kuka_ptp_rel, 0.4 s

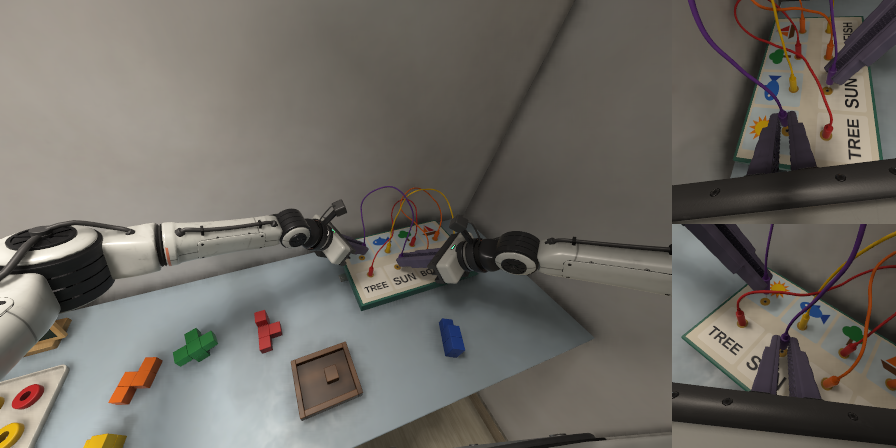R joints 78 73 -108 113 67 -19 10, 502 -245 75, 55 46 -70, 64 -77 0, 12. L joints 78 13 -103 78 76 -26 6, 554 -135 81, 31 -66 -69, -91 -42 -1, 12. Torso joints 356. Base. Camera 152 -11 570, 72 -9 -69, -13 -99 0

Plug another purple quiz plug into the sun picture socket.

R: PTP_REL {A1 -1.05, A2 -0.63, A3 -0.31, A4 -1.26, A5 0.20, A6 1.71, A7 -0.50}
R: GRIP(0.4)
L: PTP_REL {A1 -1.01, A2 -0.05, A3 -0.34, A4 -0.53, A5 -0.78, A6 0.56, A7 -0.16}
L: GRIP(0.0)
